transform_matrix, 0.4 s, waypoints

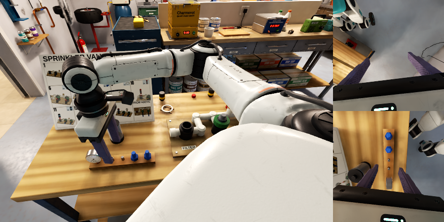R 431 -164 81, -1 0 -100, -60 80 0, 68. L 346 440 338, 0 0 -100, 0 100 0, 128. Base. Head -50 42. Camera 124 -64 488, 48 -57 -67, -77 -64 0
right matrix: -0.797 -0.604 -0.009 0.431 -0.604 0.797 -0.005 -0.164 0.010 0.001 -1.000 0.081; gripper: 0.068
left matrix: -1.000 -0.001 0.001 0.346 -0.001 1.000 0.001 0.440 -0.001 0.001 -1.000 0.338; gripper: 0.128
base: 0.000 0.000 0.000
head: -0.874 0.731

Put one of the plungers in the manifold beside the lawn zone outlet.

right matrix: -0.742 -0.671 0.005 0.440 -0.671 0.742 -0.006 -0.153 0.000 -0.008 -1.000 0.068
left matrix: -1.000 -0.001 0.000 0.346 -0.001 1.000 0.000 0.440 0.000 0.000 -1.000 0.338
head: -0.872 0.732
